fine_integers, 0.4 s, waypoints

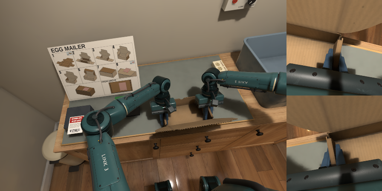R 428 -108 40, -47 -3 -88, -5 100 0, 9. L 425 102 38, -45 -2 -89, -3 100 -1, 10. Base. Camera 163 174 718, 53 2 -85, -10 -99 -8
42754,-10766,3982,586,-26502,207,938,42479,10238,3764,334,-26741,222,975,0,0,0

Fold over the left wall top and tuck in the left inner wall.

42613,-10765,2413,595,-26094,185,2438,42182,10354,2923,314,-26293,216,947,0,9,3
